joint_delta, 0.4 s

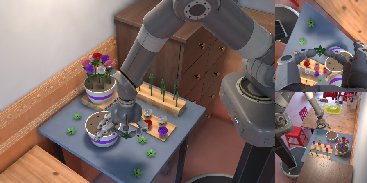R joints -15 42 -29 123 46 28 -52, 502 -82 920, 5 -1 -100, 98 -20 5, 21, tips 0 -26 157, 30 108 169, 0 18 159, -30 108 169. Torso joints 889. Base. Camera 572 715 1827, -11 -75 -65, -99 15 0

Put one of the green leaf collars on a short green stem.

R579445457581523492504485t500503499i500501500m500495498r500501500 B500500500
